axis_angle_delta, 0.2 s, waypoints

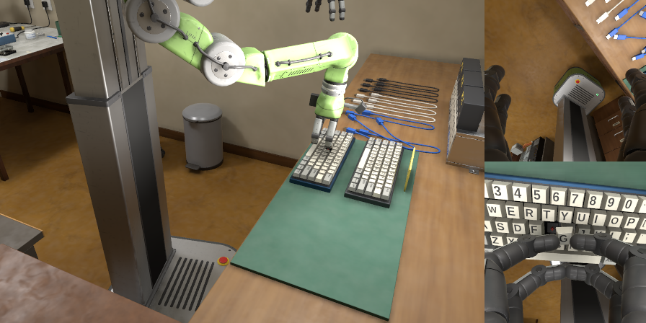R 458 39 856, -7 -1 -100, -12 -99 1, 9, tips 18 -12 130, 18 13 131, -18 6 130, -18 -6 130. L 424 477 1116, 0 0 -100, 56 -83 0, 126, tips 18 74 147, 18 -74 147, -18 -74 147, -18 74 147. Base. Camera 429 -938 1378, -17 84 -52, 98 20 0

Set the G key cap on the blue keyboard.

right position: 0.0 1.7 -0.8; rotation: 0.07 -0.01 -1.00 6.9; gripper: 0.0; thumb: 0.0 0.3 -0.2; index: 0.0 -0.5 -0.3; middle: 0.0 -0.4 -0.2; ring: 0.0 0.4 -0.2
left position: 0.0 0.0 0.0
base: 0.0 0.0 0.0
